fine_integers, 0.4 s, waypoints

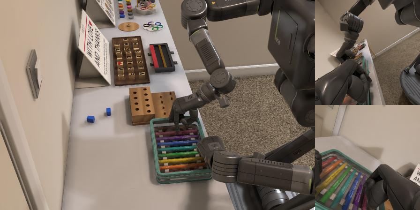R 437 113 55, 24 11 -96, 97 3 25, 0, tips 21 44 80, 17 49 125, 6 44 75, -10 40 67, -22 39 60. L 336 231 29, -6 -37 -93, -10 93 -37, 0, tips 21 -44 80, 17 -48 125, 6 -44 74, -10 -40 66, -22 -39 60. Base. Camera 574 1014 851, -6 -79 -61, -100 8 -1
43675,11303,5540,20921,21772,3813,0,2119,4387,8029,1704,4880,12467,602,4353,7456,-1020,4015,6654,-2209,3884,5965,33566,23149,2873,1344,-30048,5763,0,2099,-4428,8012,1719,-4775,12451,608,-4385,7410,-1016,-4036,6634,-2247,-3902,5951,0,0,0

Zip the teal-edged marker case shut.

43592,11133,4484,20989,21821,3568,0,2142,4458,8034,1602,5120,12542,601,4353,7448,-1037,3985,6704,-2163,3873,6032,33740,17720,2957,1469,-30204,5187,0,2096,-4440,8012,1650,-4980,12515,600,-4372,7441,-1014,-4036,6624,-2220,-3833,6013,18,-10,-1
